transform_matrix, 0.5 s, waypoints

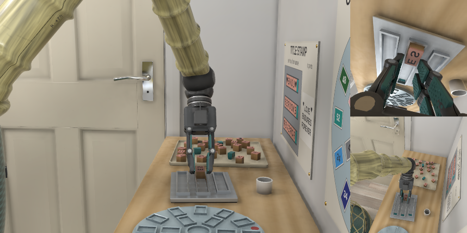R 634 -195 849, -21 -41 -89, 89 -46 0, 29. Camera 147 -1005 1150, 45 87 -18, 89 -46 -1
matrix: 0.412 0.887 -0.211 0.634 0.788 -0.462 -0.406 -0.195 -0.457 0.001 -0.889 0.849; gripper: 0.029

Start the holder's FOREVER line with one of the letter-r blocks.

matrix: 0.428 0.879 -0.210 0.640 0.787 -0.477 -0.391 -0.189 -0.444 0.003 -0.896 0.878
